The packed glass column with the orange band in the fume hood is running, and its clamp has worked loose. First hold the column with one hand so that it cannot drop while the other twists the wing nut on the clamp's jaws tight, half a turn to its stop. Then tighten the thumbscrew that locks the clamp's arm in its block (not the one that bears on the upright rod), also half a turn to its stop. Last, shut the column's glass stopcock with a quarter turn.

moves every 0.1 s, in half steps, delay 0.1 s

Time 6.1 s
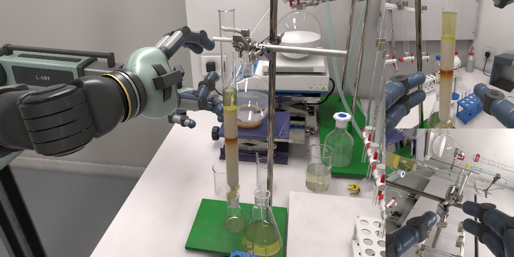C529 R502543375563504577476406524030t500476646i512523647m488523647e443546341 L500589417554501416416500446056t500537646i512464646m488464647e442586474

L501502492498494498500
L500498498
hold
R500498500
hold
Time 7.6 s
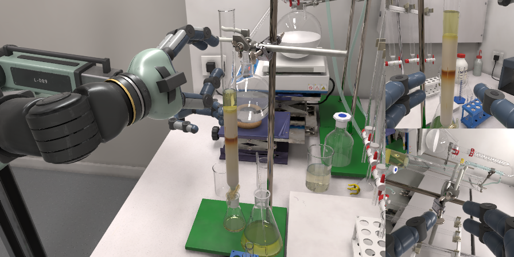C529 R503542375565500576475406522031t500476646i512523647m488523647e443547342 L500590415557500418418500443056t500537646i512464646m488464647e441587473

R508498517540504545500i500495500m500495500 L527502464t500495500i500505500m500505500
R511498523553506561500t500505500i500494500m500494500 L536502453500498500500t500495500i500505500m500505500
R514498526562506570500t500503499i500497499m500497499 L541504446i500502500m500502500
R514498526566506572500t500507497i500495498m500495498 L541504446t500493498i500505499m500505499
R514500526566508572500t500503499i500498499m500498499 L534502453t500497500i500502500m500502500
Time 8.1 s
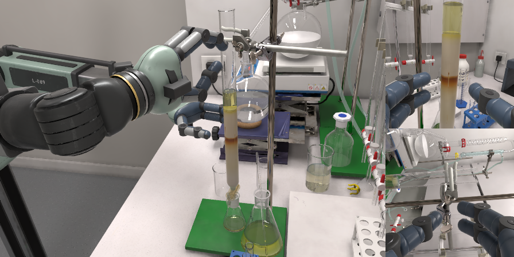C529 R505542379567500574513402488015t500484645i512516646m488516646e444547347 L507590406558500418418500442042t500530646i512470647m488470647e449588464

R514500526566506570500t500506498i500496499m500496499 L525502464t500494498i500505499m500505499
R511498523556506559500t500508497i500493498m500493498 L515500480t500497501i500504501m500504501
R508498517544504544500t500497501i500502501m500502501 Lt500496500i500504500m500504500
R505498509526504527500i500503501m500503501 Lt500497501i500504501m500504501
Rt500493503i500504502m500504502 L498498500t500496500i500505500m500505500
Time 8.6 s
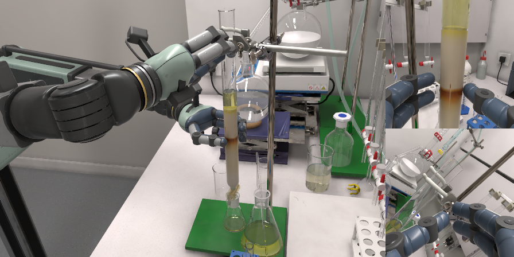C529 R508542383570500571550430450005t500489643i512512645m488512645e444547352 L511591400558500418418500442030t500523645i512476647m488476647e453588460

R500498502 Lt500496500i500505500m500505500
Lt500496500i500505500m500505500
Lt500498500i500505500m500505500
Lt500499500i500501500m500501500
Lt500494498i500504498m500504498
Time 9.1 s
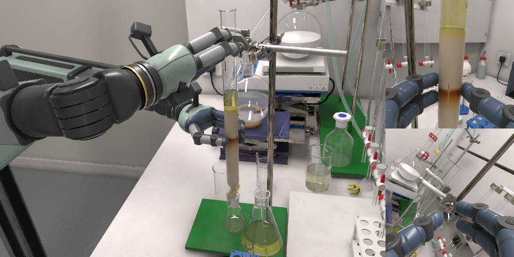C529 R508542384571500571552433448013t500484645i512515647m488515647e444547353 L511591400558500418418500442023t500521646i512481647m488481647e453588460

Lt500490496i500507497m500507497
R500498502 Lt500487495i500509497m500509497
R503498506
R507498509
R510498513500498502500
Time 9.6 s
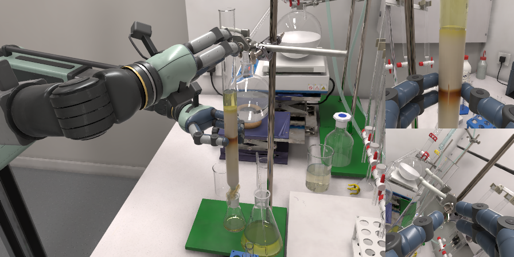C529 R508542384571500571552433448013t500484645i512515647m488515647e444547353 L511591400558500418418500442021t500519645i512481646m488481646e453588460

R514498516
R515498518
R514498516502500500500
R510498513
R507498509
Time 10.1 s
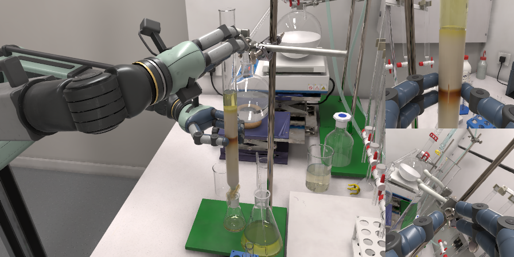C529 R511542387570500571553433448013t500484645i512515647m488515647e447547355 L511591400558500418418500442021t500519645i512481646m488481646e453588460

hold
hold
hold
Rt500505500i500495500m500495500
hold
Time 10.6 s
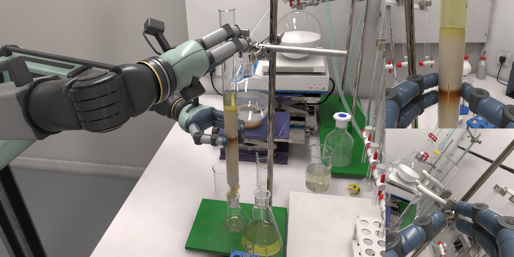C529 R512542388570500571553433447013t500484645i512514647m488514647e448547356 L511591400558500418418500442021t500519645i512481646m488481646e453588460

Rt500505500i500495500m500495500
Rt500505500i500500499m500495500
Rt500501500i500500499m500495500
Rt500499500m500495500
Rt500504498i500495499m500498499
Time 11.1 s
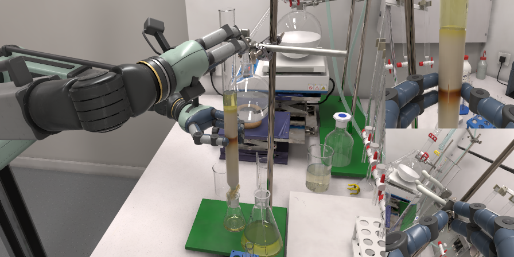C529 R512542388570500571553434447004t500489646i512513647m488508647e448547356 L511591400558500418418500442021t500519645i512481646m488481646e453588460

Rt500508496i500492498m500496497
Rt500510496i500492498m500496497
Rt500508497m500495498
Ri500492497m500495498
hold
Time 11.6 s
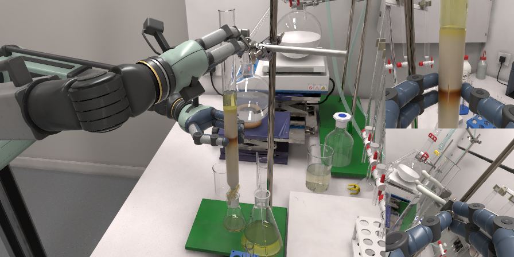C529 R512542388570500571553434447000t500494644i512511647m488506646e447547356 L511591400558500418418500442021t500519645i512481646m488481646e453588460

Rt500506497i500490496m500494497
Rt500507497m500493497
Ri500489496
R503500504507500507500
R503498504519500520500
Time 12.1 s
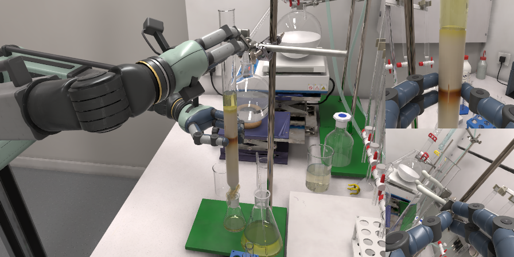C529 R512542388570500571553434447000t500494644i512511647m488506646e447547356 L511591400558500418418500442021t500519645i512481646m488481646e453588460

R504498503538500539500
R504498503556500559500
R506498503572500573500
R506498503579500578500
R506500503581500580500i500492496m500491496
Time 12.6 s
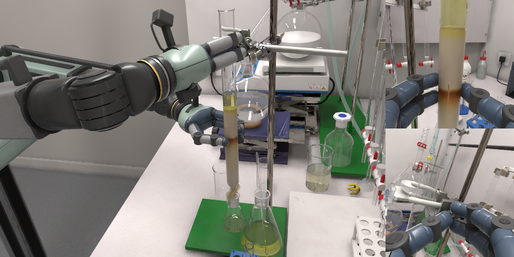C529 R512542387570500571569478431000t500494644i512509647m488507646e448547356 L511591400558500418418500442021t500519645i512481646m488481646e453588460

R506502503582500582500
R506502503580500582500
R509502505580498582500
R511504505580494584500t500509496i500497499m500493497
R511504507580490584500t500506497i500502501m500495498
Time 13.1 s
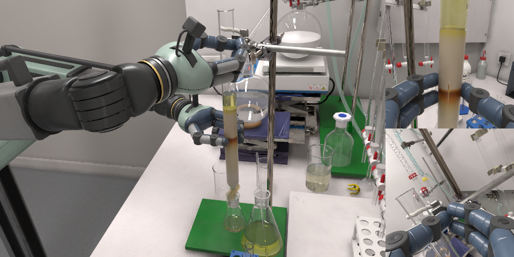C529 R513542386570500571558559443000t500494644i512504644m488505645e449547355 L511591400558500418418500442021t500519645i512481646m488481646e453588460

R509504507580486584500
R507504509578488584500
R505506509580490584500
R505506509582492584500t500502499i500503502m500497499
R503506510584494582500
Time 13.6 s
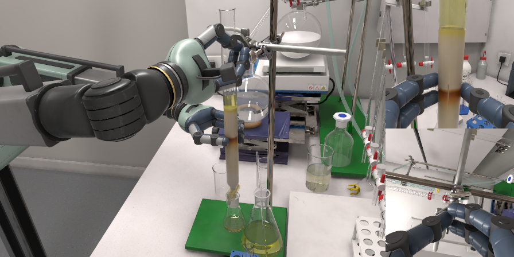C529 R514543386565498576508600496000t500495643i512506645m488506645e453549352 L511591400558500418418500442021t500519645i512481646m488481646e453588460

R504506512584492582500
R502504512583492580500
R500504512583490580500t500502500i500496499m500497499
R500504512577488576500t500503499i500496498m500496499
R500504512570488571500t500502500m500497499
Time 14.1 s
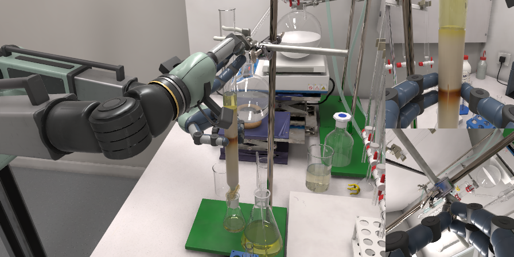C529 R514544387564489576452571551000t500494644i512508646m488507646e453555353 L511591400558500418418500442021t500519645i512481646m488481646e453588460

R502504512556488559500i500499499
R502504512543490547500t500503499i500499499m500496498
R503502510527494533500t500504498i500498499
R503504510515496518500t500503499i500499500m500496499
hold
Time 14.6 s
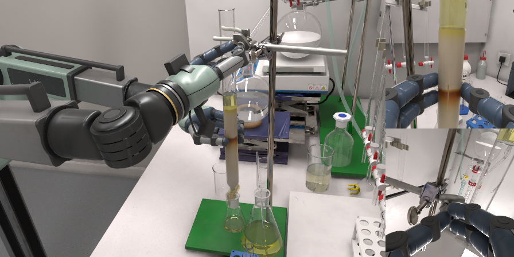C529 R513544387564486576429528565000t500493644i512505645m488508646e452556353 L511591400558500418418500442021t500519645i512481646m488481646e453588460

Rt500504499m500495498
Rt500505498i500499499m500494497
hold
Rt500507497i500498499m500493497
hold
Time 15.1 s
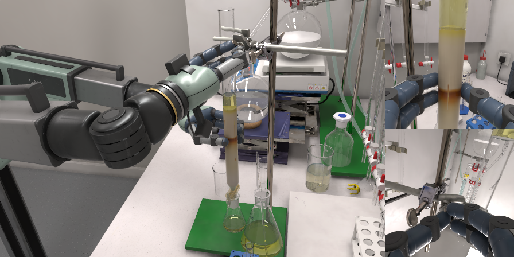C529 R513544387564485576429526565000t500493644i512504644m488508646e452556353 L511591400558500418418500442021t500519645i512481646m488481646e453588460

R503502510t500505498m500495498
R501500506t500501500i500499500m500499500
R498500498t500498500i500502500m500502500
R490500489t500496500i500504500m500504500
R481502478498500498500t500496500i500505500m500504500
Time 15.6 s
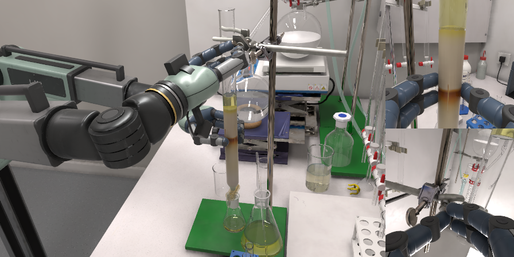C529 R512544387564486576429526565000t500492644i512505644m488509647e452556352 L511591400558500418418500442021t500519645i512481646m488481646e453588460

R468504460493502493500t500497500
R461504451481504480500t500498501i500503501m500503500
R468502458458510455500t500497501i500504502
R478498471436514432500t500496501i500506502m500503500
R487496482422516418500t500496501
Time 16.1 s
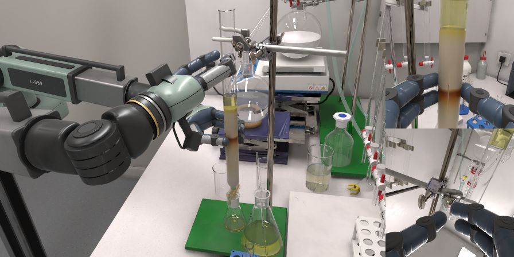C529 R506545379564487575437547562008t500487645i512510646m488513646e446556346 L511591400558500418418500442021t500519645i512481646m488481646e453588460

R490496485418516412500
R494496487417516410500i500502500
R494496489417516410500
R499496492418516412500i500501500
R499496494416516413500
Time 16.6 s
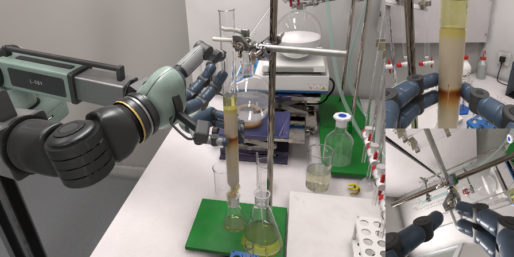C529 R505545375566490574493598519015t500484646i512515646m488515647e443554344 L511591400558500418418500442021t500519645i512481646m488481646e453588460

R501494496414514413500
R503494496414512413500
R508494497414512415500
R510494499414512415500
R510494501412510415500
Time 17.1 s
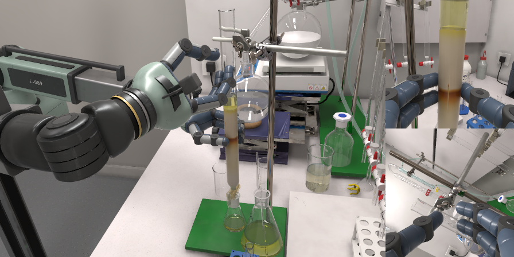C529 R506544374569494573552574457015t500484646i512515646m488515647e443552344 L511591400558500418418500442021t500519645i512481646m488481646e453588460

R512494502412510415500
R513494504412508415500
R515496506412508415500
R517496506410506417500
R519496506412506419500
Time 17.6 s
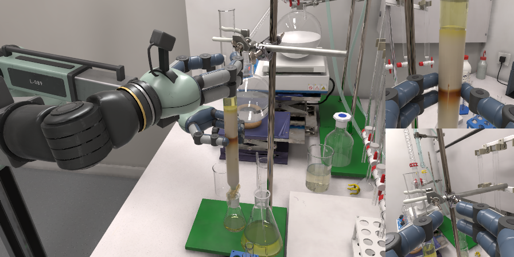C529 R509544375571497571570491430015t500484646i512515646m488515647e445550345 L511591400558500418418500442021t500519645i512481646m488481646e453588460

R519496506420506428500
R517496506433504438500
R515496506452502456500
R513498506470502474500
R509498505486502488500
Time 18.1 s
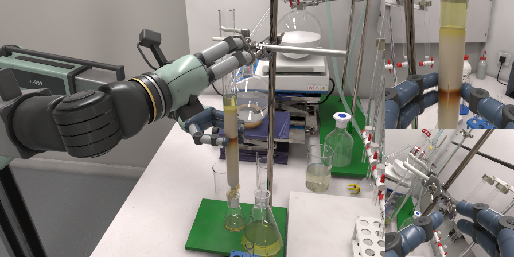C529 R513543376572500569549430449015t500484646i512515646m488515647e448548346 L511591400558500418418500442021t500519645i512481646m488481646e453588460

hold
R500498502498500498500
R500498500
hold
hold
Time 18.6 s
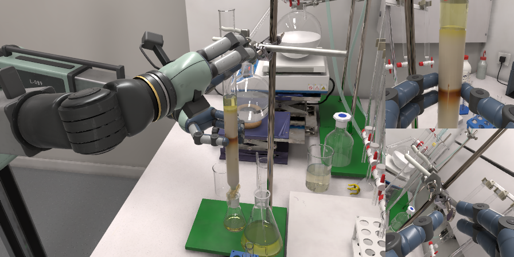C529 R514543376572500569546426452015t500484646i512515646m488515647e448548347 L511591400558500418418500442021t500519645i512481646m488481646e453588460

R505498507
R512498515
R519498522
R521498521
R516498516
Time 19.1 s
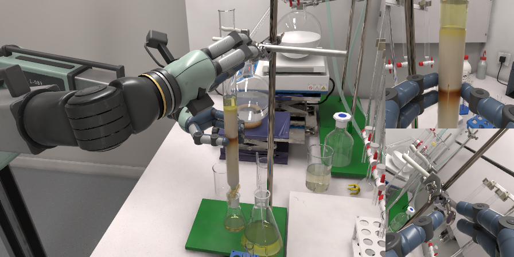C529 R516543378572500569546426452015t500484646i512515646m488515647e451548349 L511591400558500418418500442021t500519645i512481646m488481646e453588460

hold
hold
Rt500505500i500496500m500495500
hold
Rt500505500i500496500m500495500
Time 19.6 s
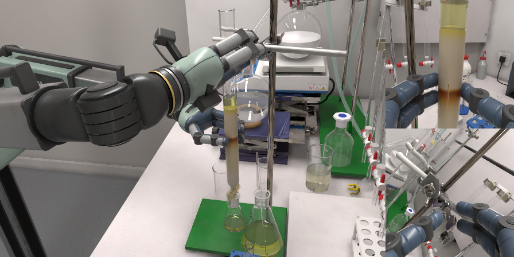C529 R518543380572500569546426452011t500486646i512514646m488514647e452548350 L511591400558500418418500442021t500519645i512481646m488481646e453588460

Rt500505500i500495500m500495500
Rt500505500m500495500
Rt500505500i500495500m500495500
Rt500501500i500495500m500495500
Rt500503499i500499500m500497499
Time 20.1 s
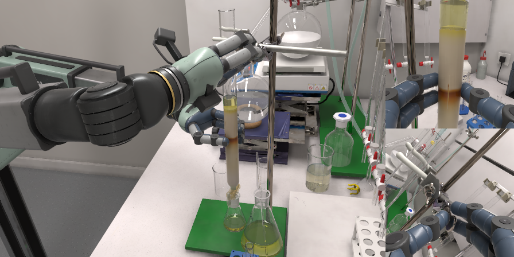C529 R517543380572500569546426452000t500492646i512508647m488508647e452548350 L511591400558500418418500442021t500519645i512481646m488481646e453588460

Rt500511495i500494497m500491496
Rt500518490i500489494m500486492
Rt500514493i500492496m500488494
Rt500514493i500493497m500486494
hold
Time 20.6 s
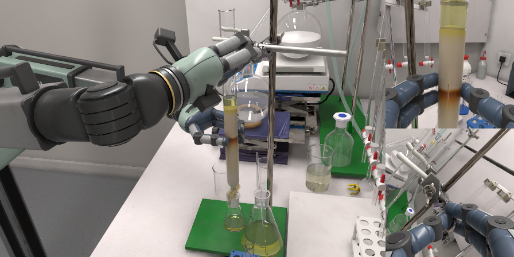C529 R518544380572500569546426452000t500495644i512502644m488507647e452548350 L511591400558500418418500442021t500519645i512481646m488481646e453588460

R500498500504500503500t500514493i500493497m500485493
R500498498516500516500
R500496498535500532500t500515492i500493496
R502496498556500553500i500493496m500484492
R503496496572500569500t500516492i500492496
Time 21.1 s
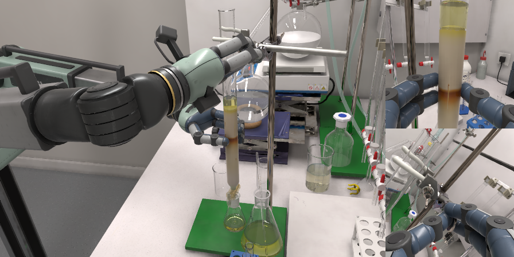C529 R518543380572500569554438443000t500495645i512502644m488507647e452548349 L511591400558500418418500442021t500519645i512481646m488481646e453588460

R503496496581500578500
R503498496584500582500t500517491i500492496m500483491
R503500496584500582500t500518489i500490495m500482490
R503500496584500582500t500518490
R503502496584500582500
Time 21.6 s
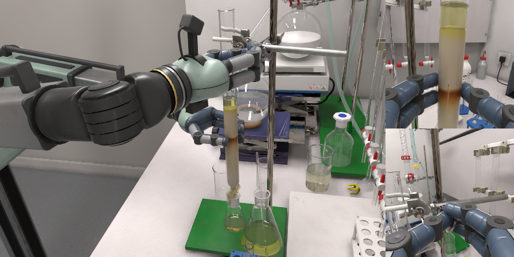C529 R518543379572500569569517429000t500495645i512501644m488506647e453547348 L511591400558500418418500442021t500519645i512481646m488481646e453588460

R503504496586500581500m500482491
R503504496586502581500
R502506498586502581500
R502506498586500581500
R500508498585498579500
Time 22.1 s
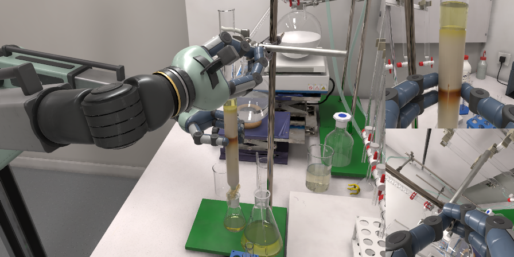C529 R519543378572500569535587464000t500495645i512501644m488506646e454548348 L511591400558500418418500442021t500519645i512481646m488481646e453588460

R500508500587498577500
R498508502589498577500
R498508502593496576500
R497508504595494574500
R497506506593492574500
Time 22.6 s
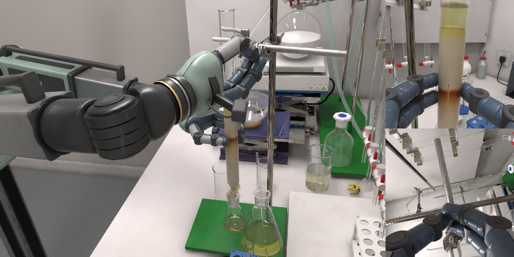C529 R519545377572495569479594528000t500494646i512500643m488506646e454552347 L511591400558500418418500442021t500519645i512481646m488481646e453588460

R497506506590490571500 Lt500490497i500509497m500509497
R497504508582490566500
R497502508568492557500
R497498508553494545500
R497496508537494533500
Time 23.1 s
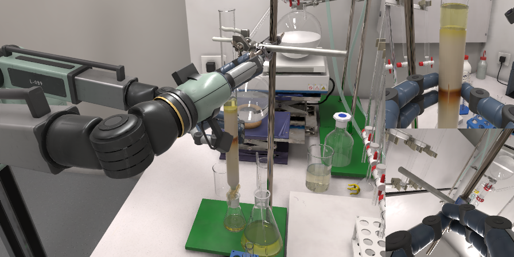C529 R519546378572489569440542569000t500493646i512499643m488508647e453556348 L511591400558500418418500442021t500519645i512481646m488481646e453588460

hold
R497496506509498509500
hold
hold
hold
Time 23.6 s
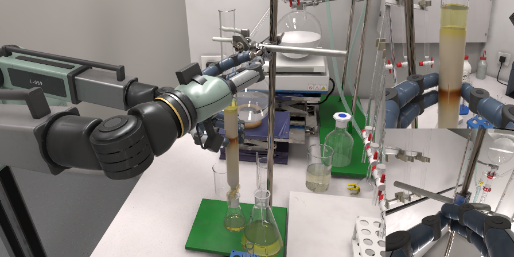C529 R519546378571488569435525572000t500492646i512499643m488509647e453556348 L511591400558500418418500442021t500519645i512481646m488481646e453588460

hold
hold
R499498504t500519490i500494497m500482492
R496500499t500508497i500498499m500492497
R485506490496502497500t500499500i500501500m500501500
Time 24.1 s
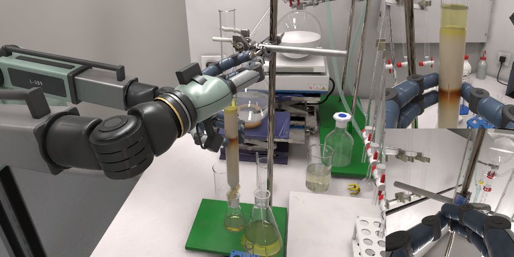C529 R519546378571488569435525572000t500492646i512499643m488509647e453557348 L511591400558500418418500442021t500519645i512481646m488481646e453588460

R471514482487502490500t500497500i500503500m500503500
R463526477460504471500t500496499i500505500m500505500
R463532481433506451500t500493499i500512502m500507500
R468540486415506435500i500512502
R469546494408502430500t500496499i500510502m500503499
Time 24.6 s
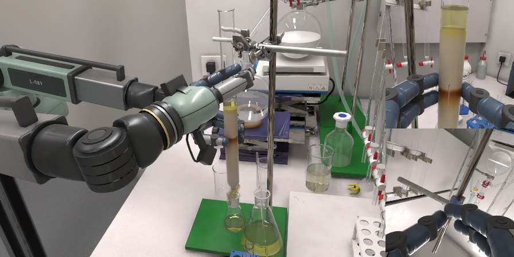C529 R513551374572492569445555563008t500486646i512506644m488514647e448559345 L511591400558500418418500442021t500519645i512481646m488481646e453588460

R469554496406500430500t500496500i500510502m500504500
R472560500406496428500m500503500
R472566504407494428500t500497500i500506501m500503500
R475572507407490428500
R475578509407488428500
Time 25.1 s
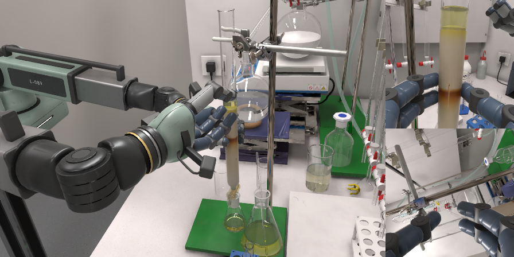C529 R507564374570504572489599505021t500480646i512518646m488519647e443565344 L511591400558500418418500442021t500519645i512481646m488481646e453588460

R477580511407484426500
R480584515409480425500
R482588517411478425500
R486590518413474425500
R489592520413472425500
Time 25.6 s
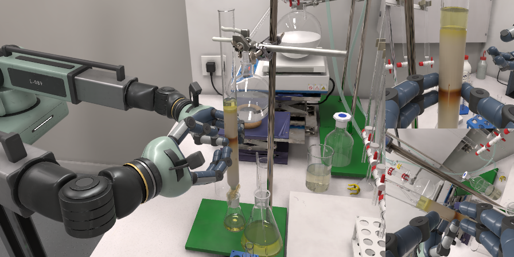C529 R502583376566516574544572446023t500480646i512519647m488519647e441575346 L511591400558500418418500442021t500519645i512481646m488481646e453588460

R491592521415468423500
R493592523417466422500
R495592523417462422500
R499590522421462426500
R503588524440470444500
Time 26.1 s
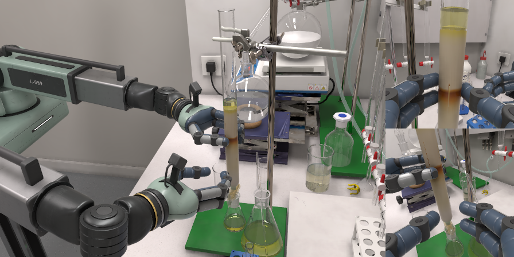C529 R501604381560527576579495439023t500480646i512519647m488519647e443587348 L511591400558500418418500442021t500519645i512481646m488481646e453588460

R507582523463480463500
R507568519481490482500
R506550513
R503528508
hold
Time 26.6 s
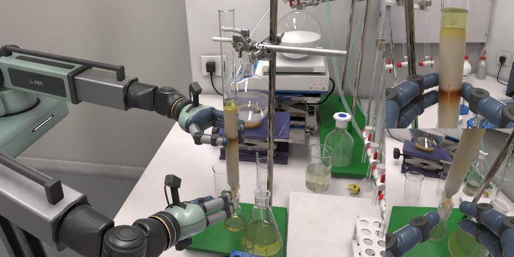C529 R502620385557531576581464454023t500480646i512519647m488519647e446597351 L511591400558500418418500442021t500519645i512481646m488481646e453588460

hold
hold
R500498502t500501500i500499500m500499500
R503500506
R507502509
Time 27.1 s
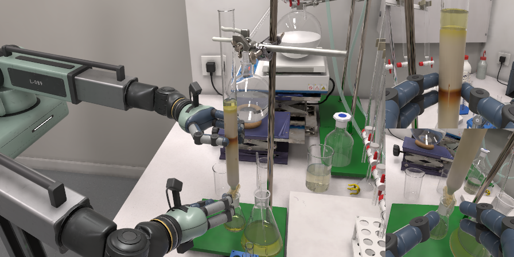C529 R502621385557531576581464454022t500480646i512519646m488519647e446597352 L511591400558500418418500442021t500519645i512481646m488481646e453588460

R512504516
R515506522
R518506526
R518508526
R517506522
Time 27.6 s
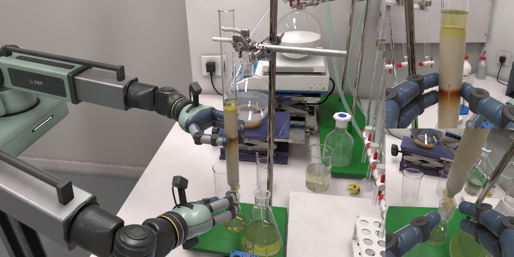C529 R505622389557531576581464454021t500481645i512518646m488518647e449599355 L511591400558500418418500442021t500519645i512481646m488481646e453588460

R513504518
hold
hold
R500498502
Rt500505500i500495500m500494500
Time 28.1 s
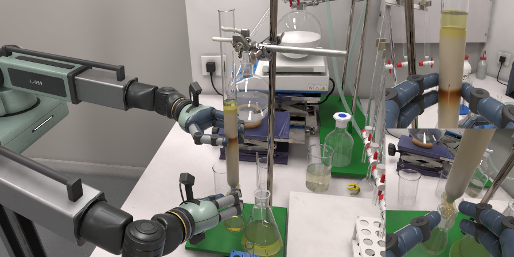C529 R507623392557531576581464454021t500481645i512518646m488518647e450600357 L511591400558500418418500442021t500519645i512481646m488481646e453588460

hold
Rt500505500m500494500
Rt500505500i500495500m500494500
Rt500505500i500495500m500494500
Rt500505500i500499500m500494500
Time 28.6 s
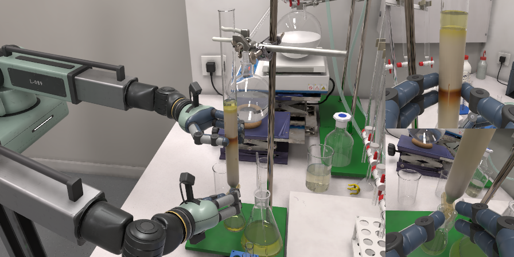C529 R507623392557531576581464454009t500487646i512513647m488511647e450600357 L511591400558500418418500442021t500519645i512481646m488481646e453588460

Rt500501500i500499500m500498500
Rt500505498i500495498m500495498 Lt500489496
Rt500509495i500491496m500492495
Rt500513493i500488495m500489494
Rt500512494i500490496m500490495
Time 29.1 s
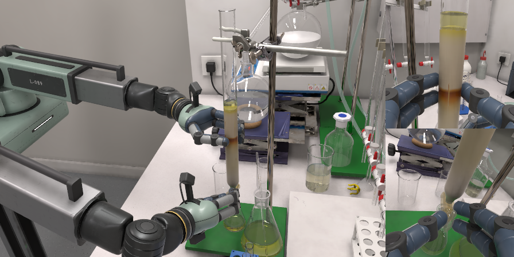C529 R507623392557531576581464454004t500490645i512511646m488509647e450600357 L511591400558500418418500442021t500519645i512481646m488482646e453588460

Rt500512495m500489496
Rt500511495
hold
hold
R500498500510506513500
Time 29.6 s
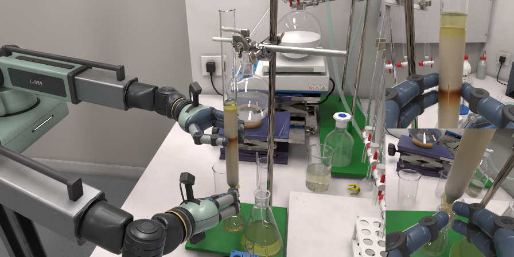C529 R507623392557531576581464454003t500490645i512511646m488509647e450599357 L511591400558500418418500442021t500519645i512481646m488482646e453588460

R500498498520514528500
R500498498535524550500
R502498498545532565500
R502498498552538574500
R502498498557540575500
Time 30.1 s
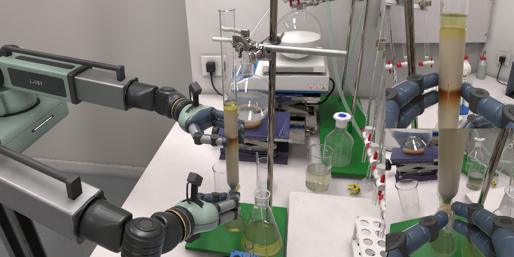C529 R507623392558533574579500438003t500490645i512510646m488510647e450598358 L511591400558500418418500442021t500519645i512481646m488481646e453588460

R502498498557540575500t500510496i500494498
R502500498559542575500t500508497i500495498m500489495
R502500498559542575500t500510496i500494498m500488495
R502500498558542573500t500512495i500493497m500487494
R502502500558542573500t500509496i500496498m500489495
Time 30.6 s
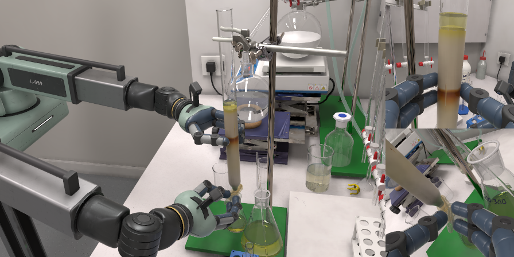C529 R508623391561535571539564434004t500489645i512509646m488511648e449597359 L511591400557500418418500443020t500518645i512481647m488481647e453588460

R500502500556542571500
R500502500553540565500t500510496m500488495
R500502500546536556500t500512495m500488495
R500502502536528546500t500513494i500496498m500487494
R498500502527520533500t500511495i500498499m500489495
